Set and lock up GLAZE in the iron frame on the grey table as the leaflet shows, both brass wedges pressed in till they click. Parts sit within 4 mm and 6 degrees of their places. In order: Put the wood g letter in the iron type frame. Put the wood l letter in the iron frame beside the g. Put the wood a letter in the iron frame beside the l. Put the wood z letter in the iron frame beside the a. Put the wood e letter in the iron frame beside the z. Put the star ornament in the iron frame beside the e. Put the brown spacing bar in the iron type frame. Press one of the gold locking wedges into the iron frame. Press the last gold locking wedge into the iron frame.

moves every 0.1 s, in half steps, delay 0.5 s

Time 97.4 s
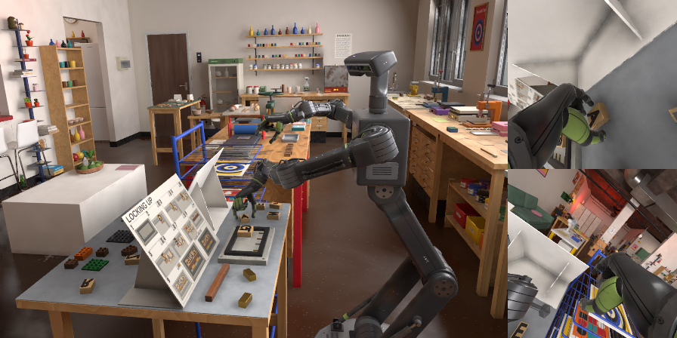C515 R508582694450587501414450507037t515511624i515582626m506544574r490540566l478540559e599561754 L484654646503593463598504518038t516491624i515419625m506457574r490459565l479460558e530597596

L503492489530560487500e504500407
L501494487527560484500
L500494489527562481500
L497494489525562477500
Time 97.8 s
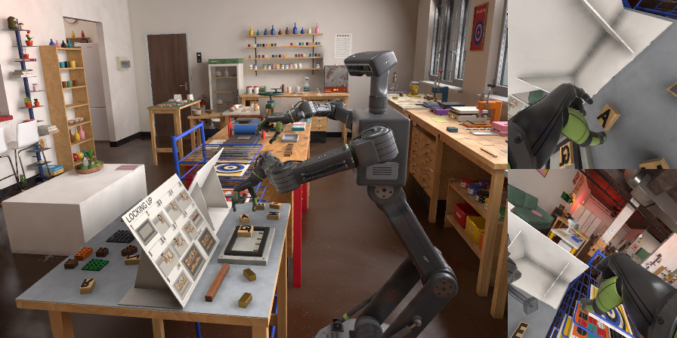C515 R508582694450587501414450507037t515511624i515582626m506544574r490540566l478540559e599561754 L484647645497597478599499485043t516493624i515414625m506457574r490460566l478461560e524595576

L494494489524560476500
L493492490521560476500
L494494492518558476500
L499494496517552477500
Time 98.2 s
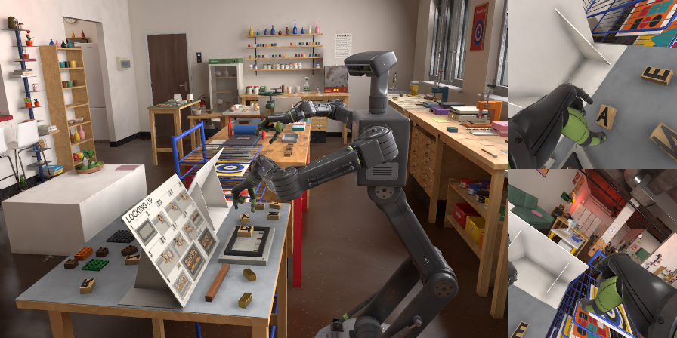C515 R508582694450587501414450507037t515511624i515582626m506544574r490540566l478540559e599562754 L485645643501600498582499443043t515493624i515414625m506457574r490460566l478461560e524594556

L500494497514540483500
L501496496510528490500
L503498497506514494500
L503498497
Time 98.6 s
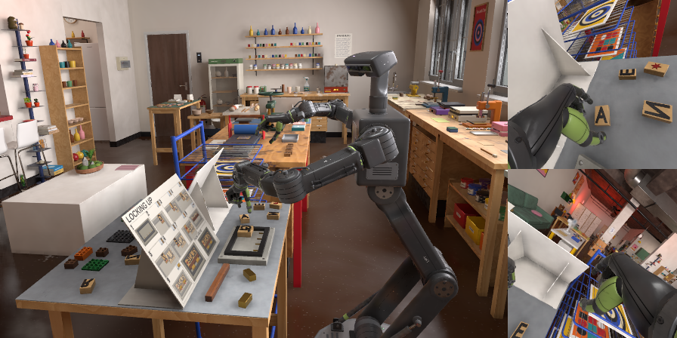C515 R508582694450587501414450507037t515511624i515582626m506544574r490540566l478540559e599562754 L484644641520598509549498413043t515493624i515414625m506457574r490460566l478461560e525594551

hold
hold
hold
hold
